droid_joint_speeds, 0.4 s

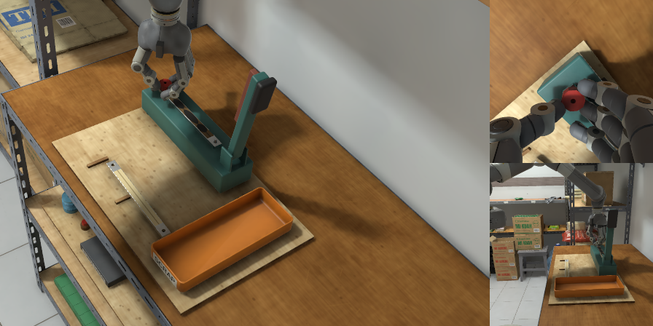R joints -14 60 -40 86 29 60 15, 663 -142 106, 0 -1 -100, 29 -96 1, 16, tips 0 -19 175, 30 16 177, 0 20 178, -30 9 174. Torso joints 872. Base. Camera -392 -663 1086, 67 19 -72, 38 -92 11

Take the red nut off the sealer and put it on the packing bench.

[0.33, -0.14, 0.48, -0.07, -0.47, -0.17, -1.72, 0.99, 0.000, -0.012, 0.005, 0.000, 0.006, 0.003, 0.000, 0.007, 0.003, 0.000, 0.007, 0.003, 0.000, 0.000, 0.000, 0.000]
